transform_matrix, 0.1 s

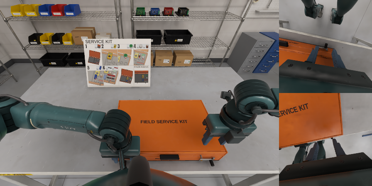R 311 -246 153, 2 0 -100, 1 -100 0, 46. L 277 53 90, 0 -1 -100, 1 100 -1, 44. Base. Head 0 43. Camera 112 0 555, 73 0 -68, 0 -100 0
right matrix: 1.000 0.011 0.020 0.311 0.011 -1.000 -0.003 -0.246 0.020 0.003 -1.000 0.153; gripper: 0.046
left matrix: -1.000 0.007 0.000 0.277 0.007 1.000 -0.009 0.053 0.000 -0.009 -1.000 0.090; gripper: 0.044
base: 0.000 0.000 0.000
head: -0.002 0.751

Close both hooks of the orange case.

right matrix: 1.000 0.011 0.003 0.288 0.011 -1.000 -0.002 -0.264 0.003 0.002 -1.000 0.112; gripper: 0.045
left matrix: -1.000 0.008 0.001 0.277 0.008 1.000 -0.010 0.053 -0.001 -0.010 -1.000 0.090
